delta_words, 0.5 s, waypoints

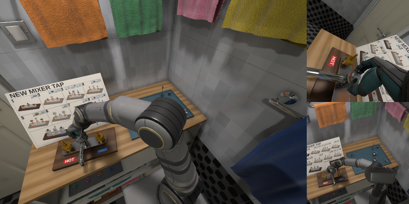R -341 520 300, 2 100 0, -98 1 20, 35, tips 13 16 104, 20 63 105, 5 63 105. Base. Camera 623, 0 69 72, 100 0 0

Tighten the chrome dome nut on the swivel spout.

R left 3 up 1 near 1 tipnear 1 ccw 67 tipleft 1 close 1t500500500i500500500m500500500 B500500500
